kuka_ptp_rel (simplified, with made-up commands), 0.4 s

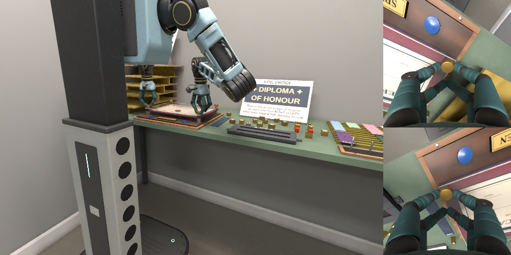R joints 19 35 -44 123 -145 106 165, 368 -148 872, 8 -2 -100, 35 94 1, 17, tips 19 -17 132, 19 16 131, -19 6 128, -19 -7 128. L joints 80 55 -109 125 -116 73 -167, 367 187 872, 7 4 -100, -46 89 0, 17, tips 19 17 131, 19 -16 131, -19 -7 127, -19 6 127. Torso joints 749. Base. Camera -515 -559 1074, 85 45 -29, 47 -88 2

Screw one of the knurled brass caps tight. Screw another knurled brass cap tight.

R: PTP_REL {A1 1.43, A2 1.39, A3 -1.76, A4 0.04, A5 1.72, A6 -1.87, A7 -8.09}
R: GRIP(3.7)
R: SET_thumb({thumb_x 0.1, thumb_y -10.8, thumb_z 3.7})
R: SET_index({index_x 0.0, index_y 12.4, index_z 4.6})
R: SET_middle({middle_x 0.0, middle_y 2.3, middle_z 1.3})
R: SET_ring({ring_x 0.0, ring_y -2.3, ring_z 1.2})
L: PTP_REL {A1 -0.90, A2 0.22, A3 0.84, A4 0.12, A5 -0.16, A6 1.17, A7 8.79}
L: GRIP(4.2)
L: SET_thumb({thumb_x 0.1, thumb_y 8.3, thumb_z 2.2})
L: SET_index({index_x 1.0, index_y -10.1, index_z 3.7})
L: SET_middle({middle_x 0.0, middle_y -1.5, middle_z 0.8})
L: SET_ring({ring_x 0.0, ring_y 1.5, ring_z 0.8})
